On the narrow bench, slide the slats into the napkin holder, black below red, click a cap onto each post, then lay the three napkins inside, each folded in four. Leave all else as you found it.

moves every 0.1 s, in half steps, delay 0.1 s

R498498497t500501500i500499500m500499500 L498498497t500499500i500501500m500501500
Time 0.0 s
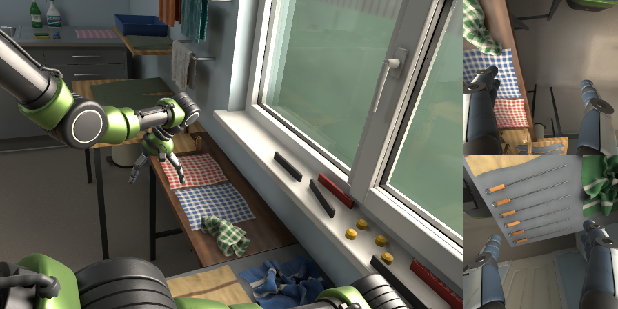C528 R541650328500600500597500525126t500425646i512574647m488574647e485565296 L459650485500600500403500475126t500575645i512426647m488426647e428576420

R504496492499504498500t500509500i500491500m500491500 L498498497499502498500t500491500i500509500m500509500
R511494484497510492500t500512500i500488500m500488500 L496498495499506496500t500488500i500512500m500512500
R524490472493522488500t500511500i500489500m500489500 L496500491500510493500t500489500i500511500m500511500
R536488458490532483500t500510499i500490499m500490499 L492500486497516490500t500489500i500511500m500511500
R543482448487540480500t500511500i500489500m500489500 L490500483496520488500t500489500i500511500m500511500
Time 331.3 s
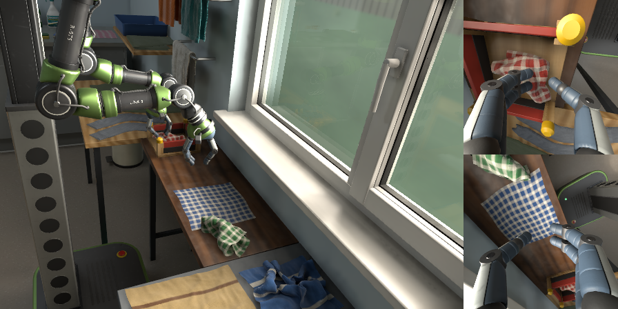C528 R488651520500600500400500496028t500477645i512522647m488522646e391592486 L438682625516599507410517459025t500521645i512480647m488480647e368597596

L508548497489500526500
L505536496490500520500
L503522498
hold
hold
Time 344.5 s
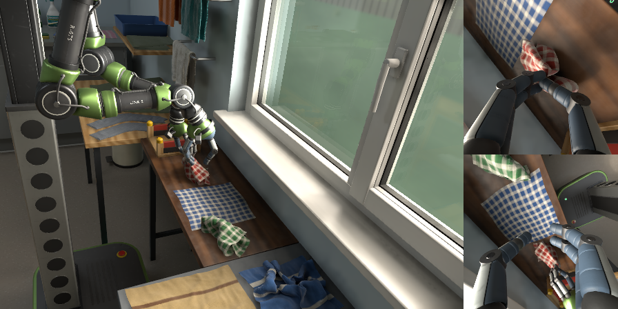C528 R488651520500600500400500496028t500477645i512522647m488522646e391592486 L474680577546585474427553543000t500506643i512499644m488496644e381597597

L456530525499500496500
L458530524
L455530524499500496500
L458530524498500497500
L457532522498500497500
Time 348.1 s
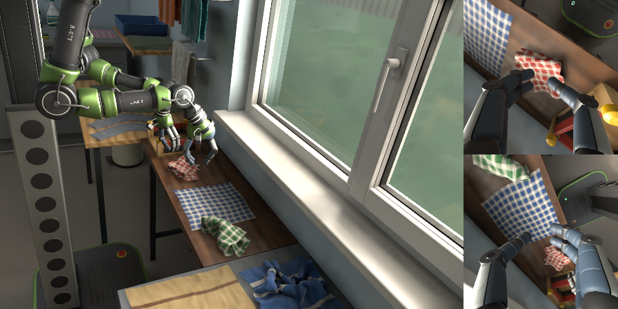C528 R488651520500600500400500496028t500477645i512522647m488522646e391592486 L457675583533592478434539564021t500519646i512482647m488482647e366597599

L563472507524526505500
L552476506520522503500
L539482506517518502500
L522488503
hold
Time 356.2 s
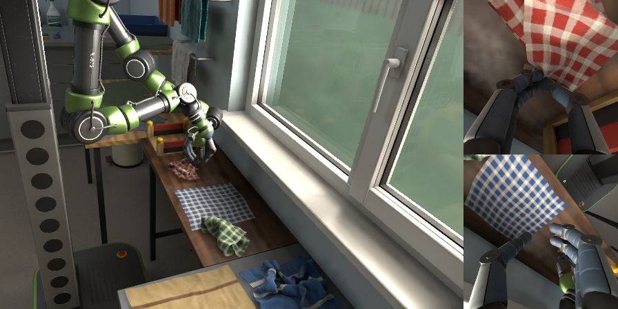C528 R487660540500600500403500526028t500477645i512522647m488522646e407609486 L479697594501600500404501529000t500506644i512497646m488498647e422597594

L485448504494478475500
L484444505495472474500
L480446507495468476500
L480456510497464480500
L482464513498462484500
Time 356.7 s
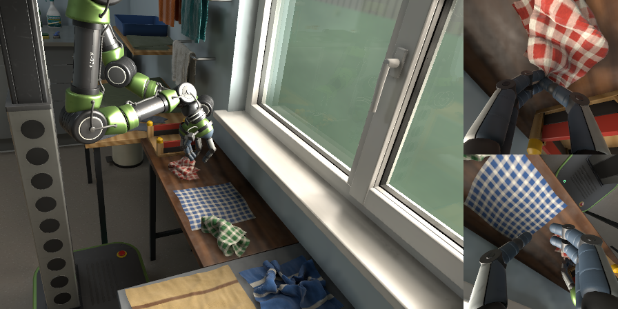C528 R486660541500600500403500526028t500477645i512522647m488522646e407609486 L477688595517599498402517512000t500506644i512497646m488499646e403606597

L482470513499460486500
L482472513499460488500
L481474514500460490500
L481474514502458489500
L482474513502458489500
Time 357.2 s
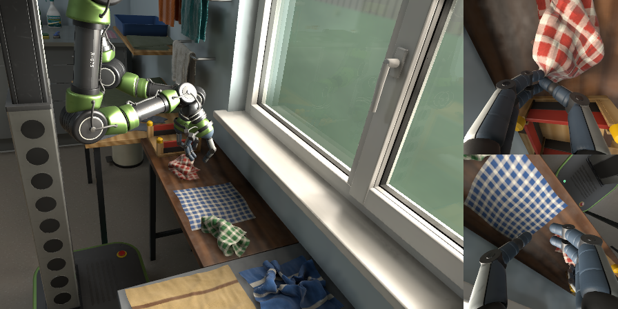C528 R487660541500600500403500526028t500477645i512522647m488522646e407609486 L474682598525597504404526486000t500506644i512497646m488499646e392609598

L481476512503458488500
L482474513504460489500
L482476513504460489500
L484476512503462490500
L486478511503464490500
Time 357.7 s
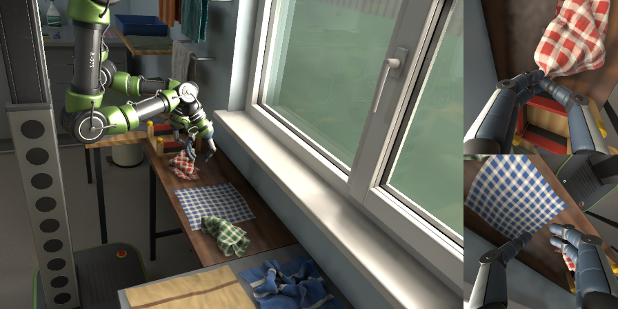C528 R487660541500600500403500526028t500477645i512522647m488522646e407609486 L471678601530594514414533461000t500506644i512497646m488500646e384610598

L487482510504470492500
L488486507504476495500
L492490503
hold
hold
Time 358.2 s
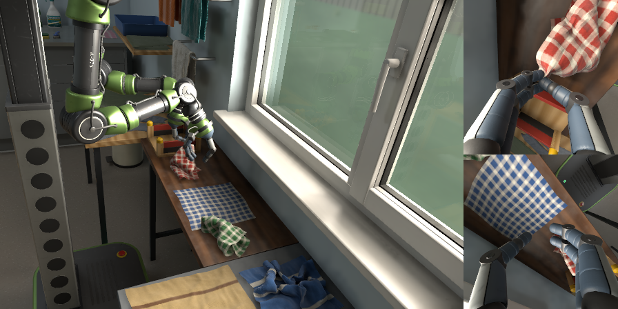C528 R487660541500600500403500526028t500477645i512522647m488522646e407609486 L469675602531593521424537447000t500506644i512497646m488500646e379611598

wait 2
R498500507500504500500t500502500i500498500m500499500 L497498502497494502500
R498504514500506500500t500507498i500494499m500495499 L494496502494486505500
R498506527500510500500t500503499i500498499m500498499 L491496504488474507500
R499510538500514500500t500508497i500494498m500494498 L489494506483466510500
R498512544500516500500t500498501i500501501m500501501 L488494507478460511500
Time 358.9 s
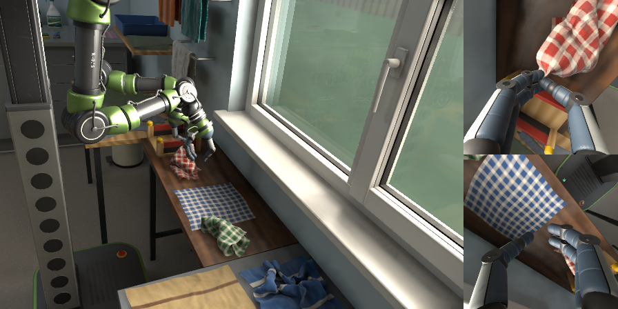C528 R487661542500600500404500529021t500481644i512519646m488519646e408610487 L468674603528594520426534442000t500506644i512497646m488500646e380611598

R498514547500518500500m500501501 L488494507476458511500
R496514548500518500500 L488494507476458511500
R495514546500518500500i500501500 L486494505474458509500
R495514546500518500500 L486494505474458509500
R496514545500518500500 L485496506473458508500
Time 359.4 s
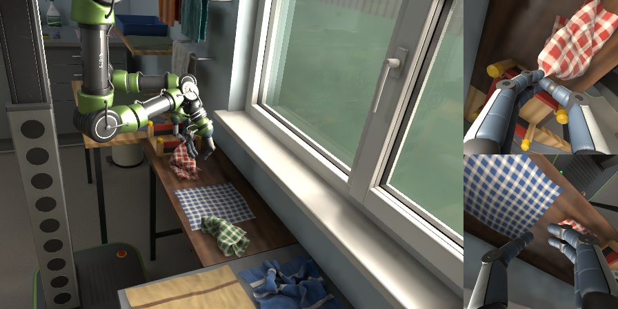C528 R486663551500600500408500540023t500480645i512520647m488519646e415611492 L466673604516598511444519420000t500505644i512497646m488500646e381610599

R496516545500518500500 L485496506470458507500
R498516547502518499500 L485496506470460507500
R496518545500518500500 L486496505471460504500
R496518545500518500500 L486498505471460504500
R497520542500518500500 L485498504470460503500t500473482
